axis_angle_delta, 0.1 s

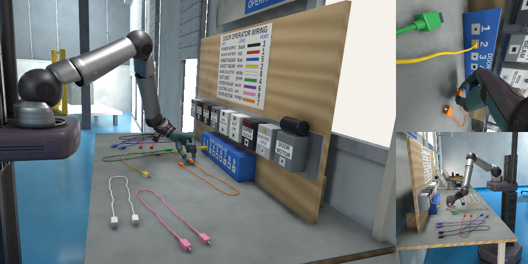R 582 182 23, 15 -72 -68, 98 21 0, 3, tips 15 32 124, 16 58 125, 6 44 64, -10 41 57, -22 41 52. Base. Camera 227 -926 392, 32 92 -21, 95 -31 6

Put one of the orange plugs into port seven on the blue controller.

position: -1.5 -0.7 1.8; rotation: 0.00 0.00 -1.00 11.4; gripper: 0.0; thumb: 0.2 1.6 -0.6; index: 0.3 -1.6 -0.6; middle: 0.0 0.0 -0.1; ring: 0.0 0.0 0.0; little: 0.0 0.0 0.0
base: 0.0 0.0 0.0
